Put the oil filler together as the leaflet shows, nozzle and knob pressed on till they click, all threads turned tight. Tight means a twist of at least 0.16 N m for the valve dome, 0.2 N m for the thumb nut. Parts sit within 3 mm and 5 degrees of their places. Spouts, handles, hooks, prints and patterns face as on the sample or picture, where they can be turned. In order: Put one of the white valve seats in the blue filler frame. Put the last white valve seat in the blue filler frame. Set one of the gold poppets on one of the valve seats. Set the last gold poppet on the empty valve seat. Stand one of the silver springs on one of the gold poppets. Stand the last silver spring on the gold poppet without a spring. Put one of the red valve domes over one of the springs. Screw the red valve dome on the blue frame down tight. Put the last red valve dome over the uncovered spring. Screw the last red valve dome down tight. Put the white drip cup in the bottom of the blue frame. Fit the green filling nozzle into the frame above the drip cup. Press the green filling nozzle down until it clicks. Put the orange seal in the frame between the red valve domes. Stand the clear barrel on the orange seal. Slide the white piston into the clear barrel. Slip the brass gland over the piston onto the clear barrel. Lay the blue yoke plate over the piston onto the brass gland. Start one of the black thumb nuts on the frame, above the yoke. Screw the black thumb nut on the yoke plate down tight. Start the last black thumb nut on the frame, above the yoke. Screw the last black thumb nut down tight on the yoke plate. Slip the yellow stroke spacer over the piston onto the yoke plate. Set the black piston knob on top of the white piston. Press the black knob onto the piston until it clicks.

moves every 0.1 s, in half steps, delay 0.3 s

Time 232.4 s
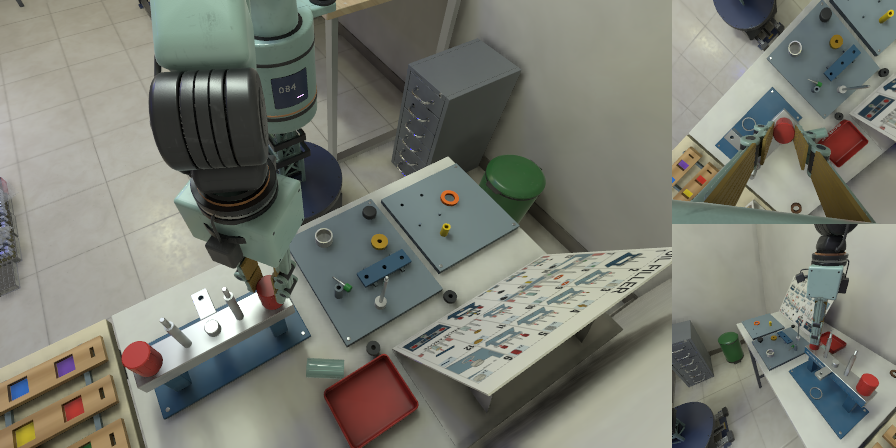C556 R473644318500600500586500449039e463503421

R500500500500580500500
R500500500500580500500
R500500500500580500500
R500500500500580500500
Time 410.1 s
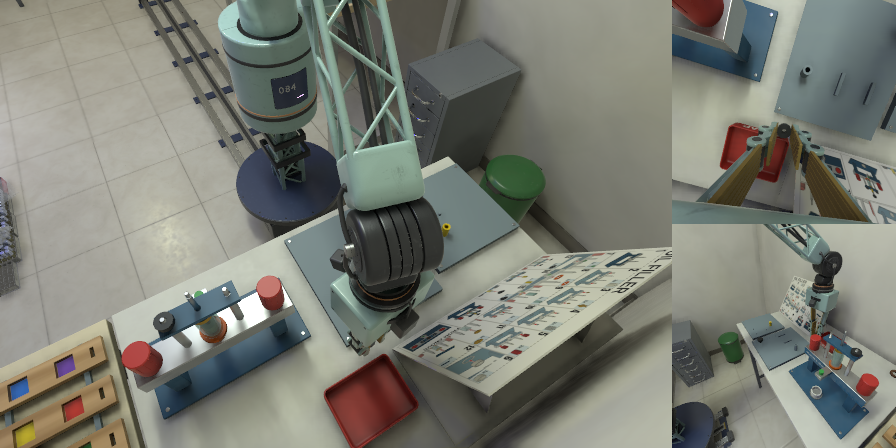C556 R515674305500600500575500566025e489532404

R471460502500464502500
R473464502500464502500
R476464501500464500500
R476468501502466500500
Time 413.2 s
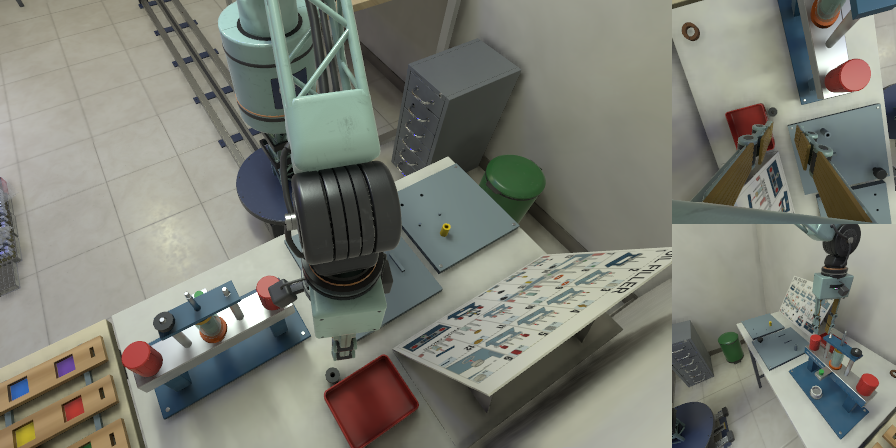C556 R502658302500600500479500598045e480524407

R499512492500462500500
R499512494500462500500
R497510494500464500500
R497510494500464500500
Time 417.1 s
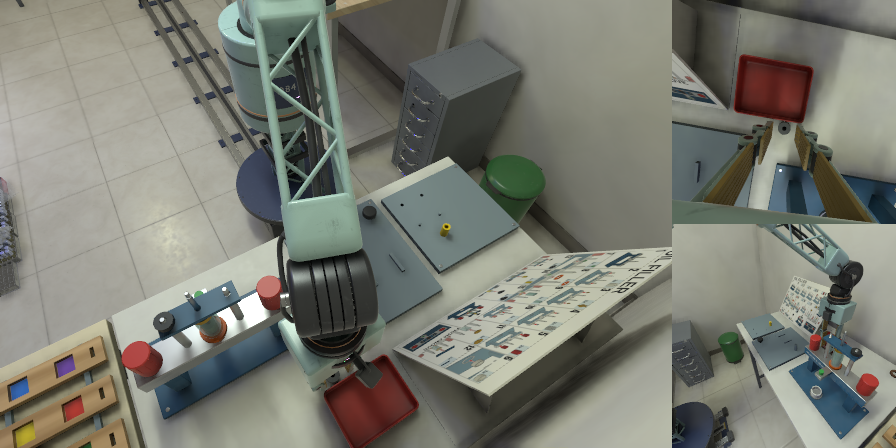C556 R499681293500600500416500446045e479543396

R500516500
hold
R500500500
hold
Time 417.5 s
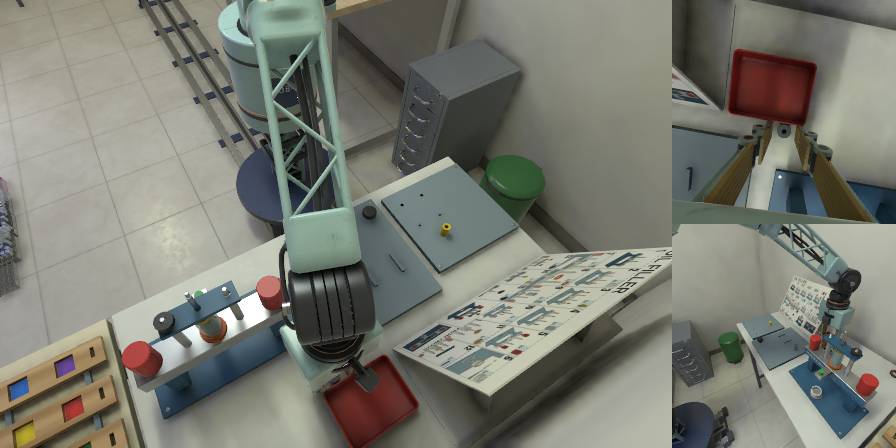C556 R499687293500600500416500446045e479546394

hold
R500500500500500500476
hold
hold
hold
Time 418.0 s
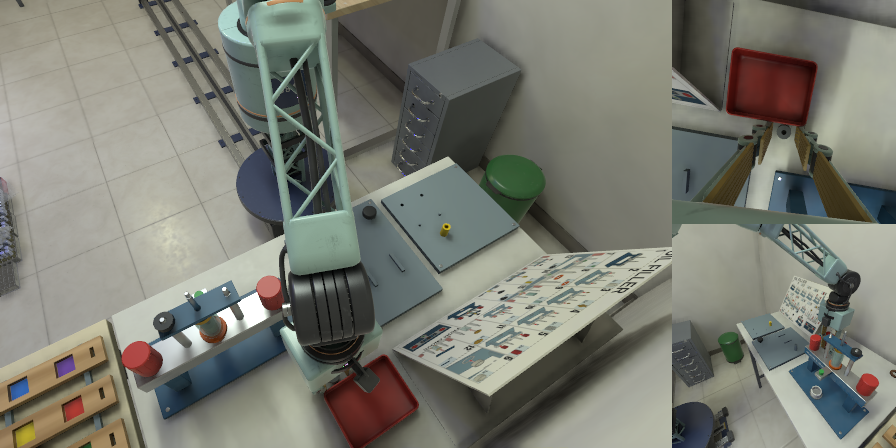C556 R499688293500600500416500446045e479546394

hold
hold
R500496500500500500492
R500492500
R500480500
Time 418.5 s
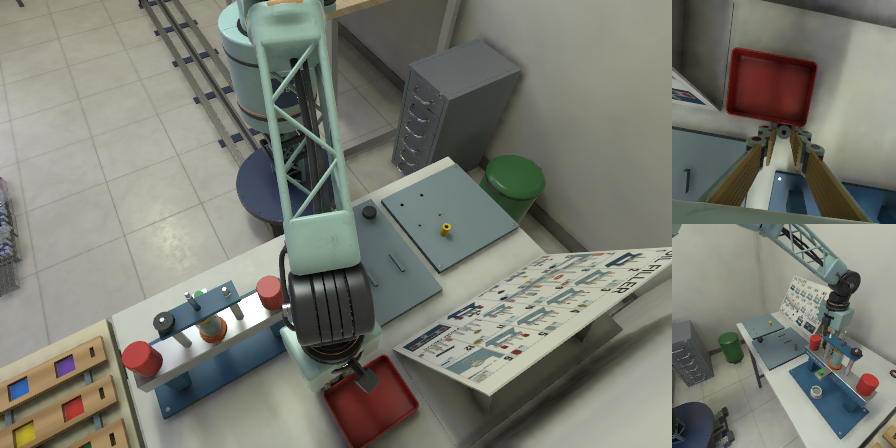C556 R499688293500600500416500446026e479546394

R498468502500498500500
R494452503502494500500
R485440506502492500500
R477426509502488500500
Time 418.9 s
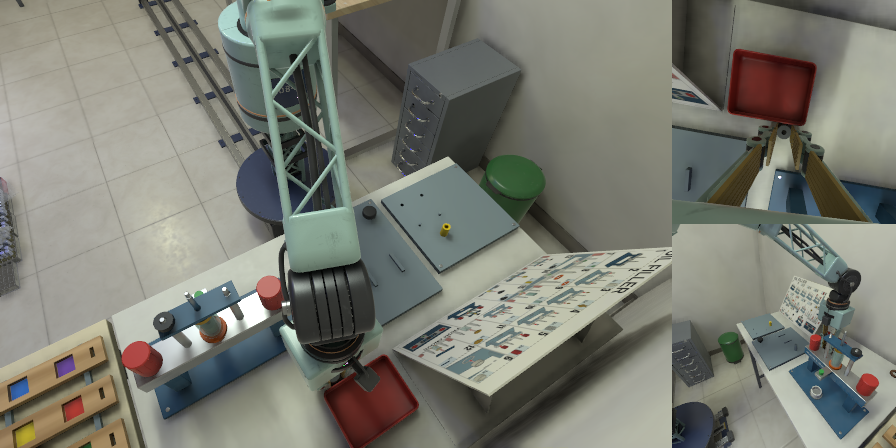C556 R499684293500600500416500445026e479543396

R468416514502482500500
R464412515502478500500
R461414519502478500500
R459416519502476500500
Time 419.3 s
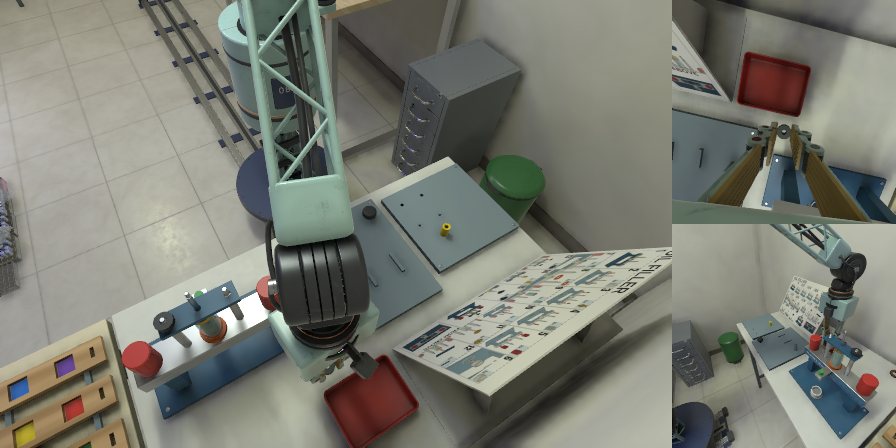C556 R496673294500600500420500440026e477536399

R457418516502474502500
R455422518504474503500
R455422520504474503500
R451422519502476500500
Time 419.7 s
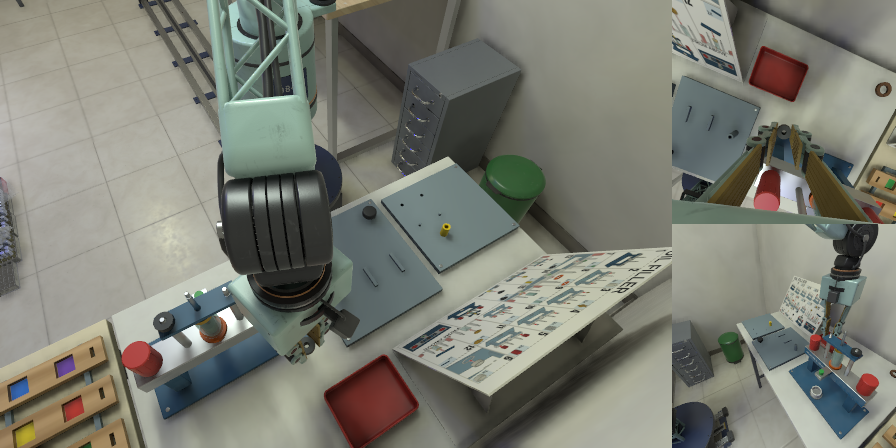C556 R486651298501600499433500425026e470520408

R451422519502476500500
R451428521502478500500
R453434520502482502500
R457444518502484502500
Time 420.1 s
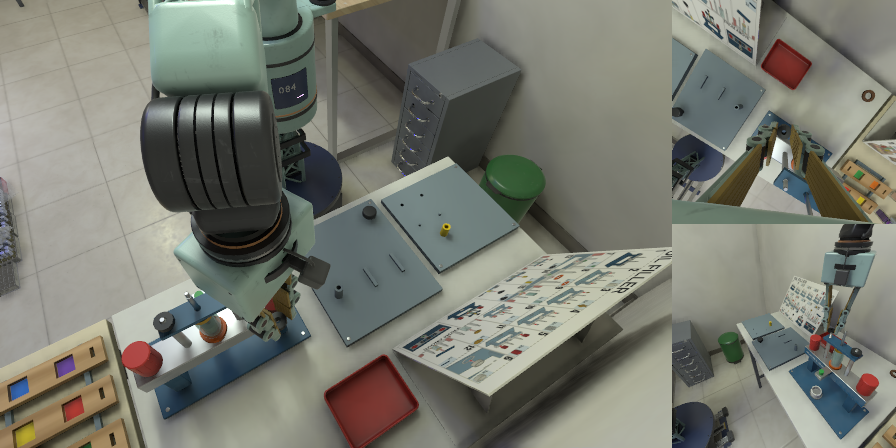C556 R477636302500600499447499415026e465512414

R461454517504488501500
R464470515504492501500
R468486514502494500500
R479506509
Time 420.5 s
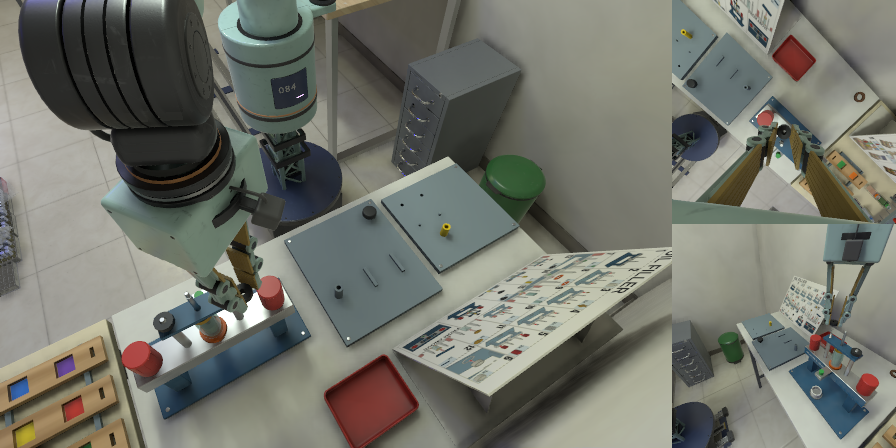C556 R467621307500600499461499408026e459504421

R489522505500498502500
R496526499
R500520500
R500510502
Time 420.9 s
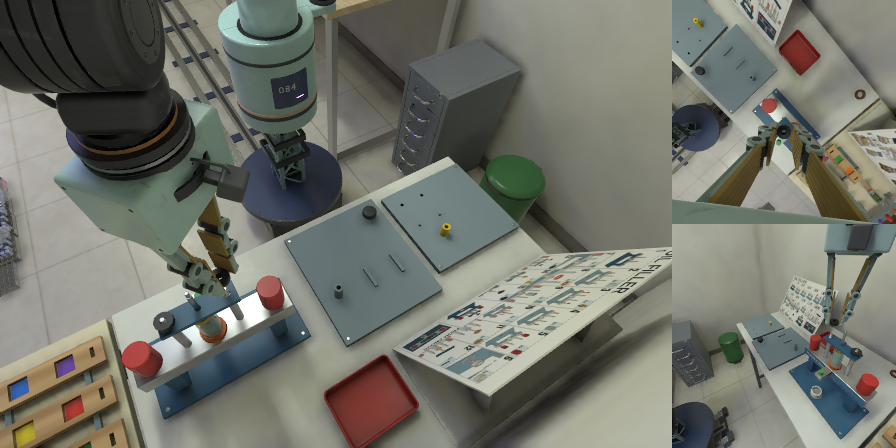C556 R460618310501600500465500406026e455501423

R500504500
hold
hold
hold
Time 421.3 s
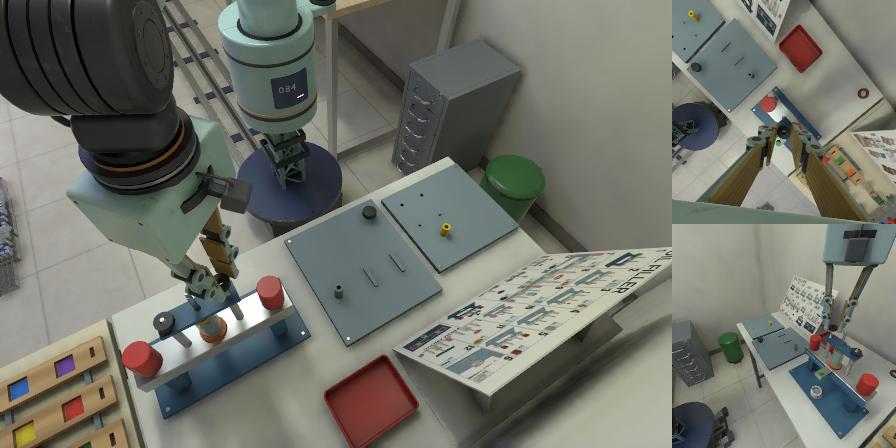C556 R460622310500600500466500406026e456502422

R500502500
R500506502
R500510502
R500510500
R500512500
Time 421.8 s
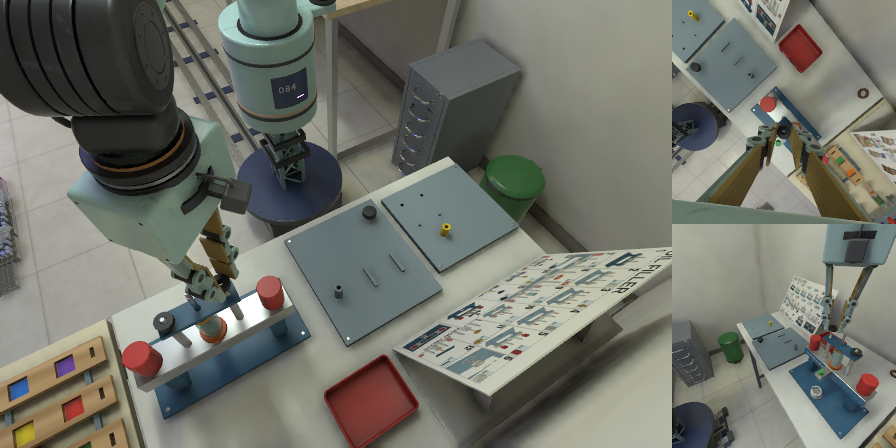C556 R459622310500600500466500406026e456502422

R500512500
R500512500
R500510500
R500510500
